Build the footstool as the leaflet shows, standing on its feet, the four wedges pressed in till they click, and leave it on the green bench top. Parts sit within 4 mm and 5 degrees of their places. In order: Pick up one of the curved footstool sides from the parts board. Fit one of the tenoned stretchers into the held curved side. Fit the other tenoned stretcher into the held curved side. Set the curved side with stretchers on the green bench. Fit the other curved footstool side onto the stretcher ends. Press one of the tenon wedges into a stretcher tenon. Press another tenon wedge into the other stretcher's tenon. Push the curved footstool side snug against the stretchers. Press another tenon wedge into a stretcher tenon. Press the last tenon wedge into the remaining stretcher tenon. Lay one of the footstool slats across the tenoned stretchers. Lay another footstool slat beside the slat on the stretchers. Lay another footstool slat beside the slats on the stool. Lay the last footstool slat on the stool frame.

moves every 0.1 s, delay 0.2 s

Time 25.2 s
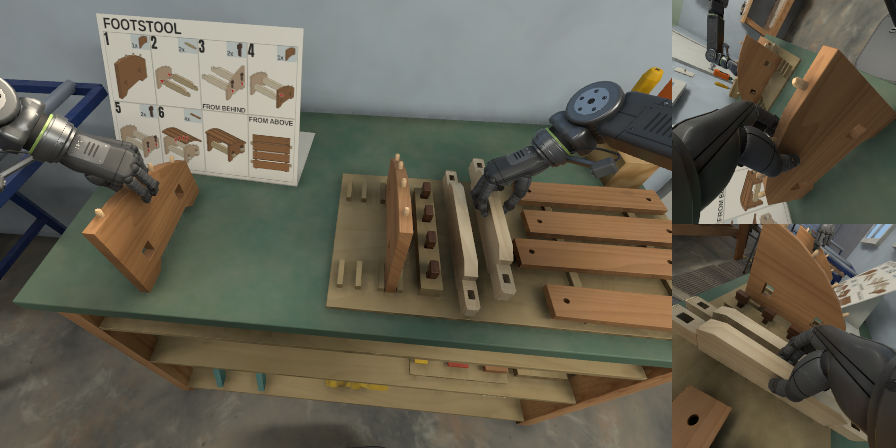C552 R574609347497598480401499513017t513525604i520554605m505554605r492533550l482533545e615548281 L425597344504597526401501513013t513475604i520450605m506450605r491464547l482464542e381557263 E496551

R483433494500519500500
R477435494500519500500r500501499l500501499
R472437494501519500500
R464440495501520500500e488474509
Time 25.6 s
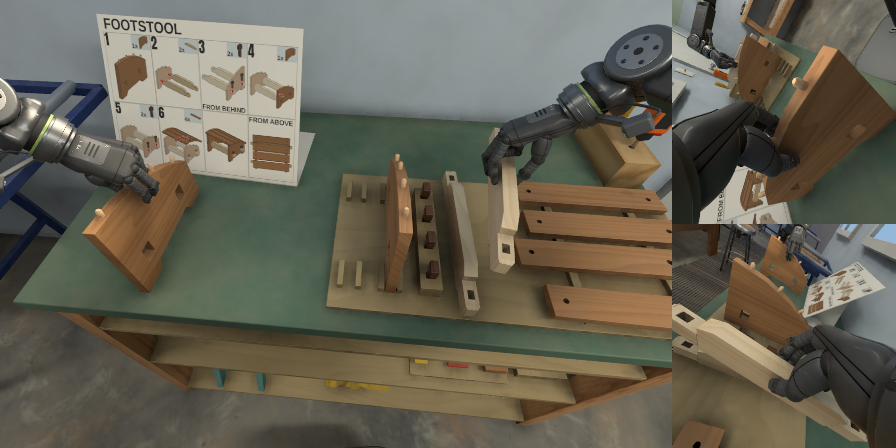C552 R570588346493598481405499530017t513525604i520554605m505554605r492533548l482533544e619541275 L425597344505597526401501513013t513475604i520450605m506450605r491464547l482464542e381557263 E496551

R458445496501520501500 L499503498
R450452498501520501500r499501499l500501500
R444460501501520501500
R438471503501520501500e468471528
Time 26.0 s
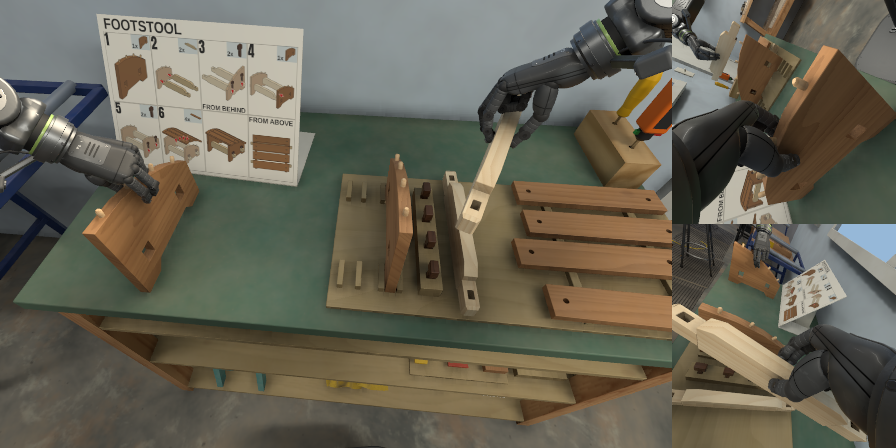C552 R560568346490598484414499551017t513525604i520554605m505554605r492534548l482534543e619533272 L425597345504597526401501513013t513475604i520450605m506450605r491464547l482464542e381557263 E496551

R435482506501520501500e461468531
R433494508500519501500
R432504510500519501500
R433514511500520501500
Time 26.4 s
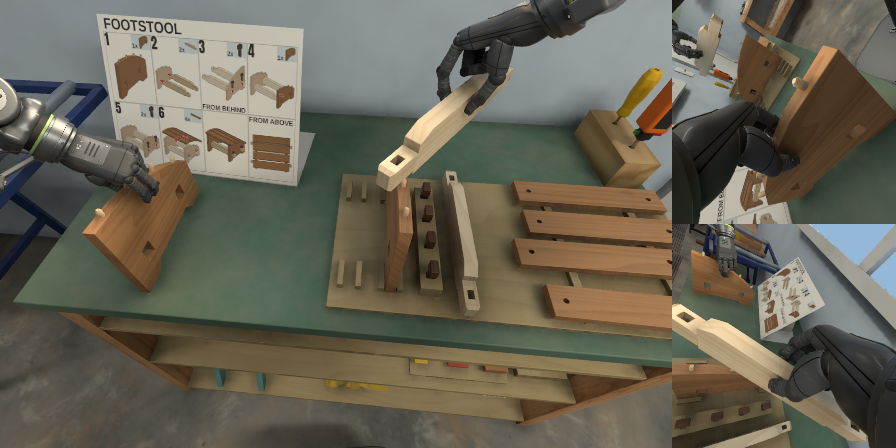C552 R541557347486598488427498569017t513525604i520554605m505554605r491535547l482535543e612523277 L425597345504597526401501513013t513475604i520450605m506450605r491464547l482464542e382557263 E496551

R435522511500520501500e441479535
R438530510500520501500e436482534
R441536510500520501500e432487533
R444541509500520501500e432499534
